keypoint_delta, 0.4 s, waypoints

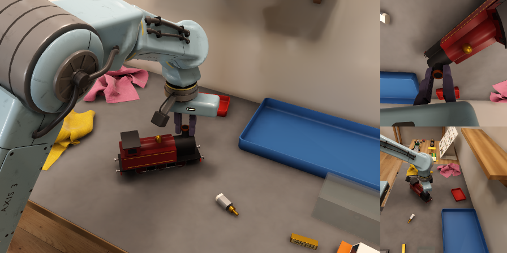R -10 464 586, 0 100 -1, -98 0 21, 19. Base. Camera 563, 1 62 79, 100 -2 0

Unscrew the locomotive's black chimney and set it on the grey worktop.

R502501492479500520521500479
